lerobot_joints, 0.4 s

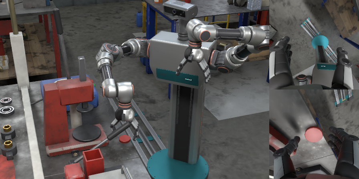R joints 105 8 -119 51 -63 75 108, 697 -56 31, 9 3 -100, -32 95 0, 81, tips 0 -50 145, 23 49 147, 0 49 146, -23 49 146. L joints 142 37 -115 95 -50 97 -39, 449 186 292, 0 0 -100, 0 -100 0, 126, tips 0 76 145, 23 -74 147, 0 -74 147, -23 -74 147. Torso joints 609. Base. Camera 2053 643 1074, -80 -38 -46, -43 90 0
{"right_j1.pos": 104.8, "right_j2.pos": 8.3, "right_j3.pos": -118.5, "right_j4.pos": 50.9, "right_j5.pos": -63.3, "right_j6.pos": 74.7, "right_j7.pos": 107.8, "right_grip.pos": 65, "right_thumb_x.pos": 0.0, "right_thumb_y.pos": -50.1, "right_thumb_z.pos": 144.9, "right_index_x.pos": 23.0, "right_index_y.pos": 48.7, "right_index_z.pos": 146.9, "right_middle_x.pos": 0.0, "right_middle_y.pos": 48.9, "right_middle_z.pos": 146.5, "right_ring_x.pos": -23.0, "right_ring_y.pos": 48.7, "right_ring_z.pos": 146.5, "left_j1.pos": 141.8, "left_j2.pos": 37.2, "left_j3.pos": -114.9, "left_j4.pos": 94.6, "left_j5.pos": -50.0, "left_j6.pos": 96.9, "left_j7.pos": -39.3, "left_grip.pos": 100, "left_thumb_x.pos": 0.0, "left_thumb_y.pos": 75.7, "left_thumb_z.pos": 144.9, "left_index_x.pos": 23.0, "left_index_y.pos": -74.0, "left_index_z.pos": 146.6, "left_middle_x.pos": 0.0, "left_middle_y.pos": -74.0, "left_middle_z.pos": 146.6, "left_ring_x.pos": -23.0, "left_ring_y.pos": -74.0, "left_ring_z.pos": 146.6, "t1.pos": 609.1, "forward.pos": 0.0, "left.pos": 0.0, "turn_left.pos": 0.0}

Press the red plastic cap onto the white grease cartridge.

{"right_j1.pos": 104.0, "right_j2.pos": 8.4, "right_j3.pos": -118.7, "right_j4.pos": 51.2, "right_j5.pos": -63.8, "right_j6.pos": 73.8, "right_j7.pos": 108.1, "right_grip.pos": 65, "right_thumb_x.pos": 0.0, "right_thumb_y.pos": -50.8, "right_thumb_z.pos": 144.9, "right_index_x.pos": 23.0, "right_index_y.pos": 49.1, "right_index_z.pos": 146.9, "right_middle_x.pos": 0.0, "right_middle_y.pos": 49.3, "right_middle_z.pos": 146.5, "right_ring_x.pos": -23.0, "right_ring_y.pos": 49.0, "right_ring_z.pos": 146.5, "left_j1.pos": 141.8, "left_j2.pos": 37.2, "left_j3.pos": -114.9, "left_j4.pos": 94.6, "left_j5.pos": -50.1, "left_j6.pos": 96.9, "left_j7.pos": -39.3, "left_grip.pos": 100, "left_thumb_x.pos": 0.0, "left_thumb_y.pos": 75.7, "left_thumb_z.pos": 144.9, "left_index_x.pos": 23.0, "left_index_y.pos": -74.0, "left_index_z.pos": 146.6, "left_middle_x.pos": 0.0, "left_middle_y.pos": -74.0, "left_middle_z.pos": 146.6, "left_ring_x.pos": -23.0, "left_ring_y.pos": -74.0, "left_ring_z.pos": 146.6, "t1.pos": 609.1, "forward.pos": -0.2, "left.pos": -0.1, "turn_left.pos": 0.0}
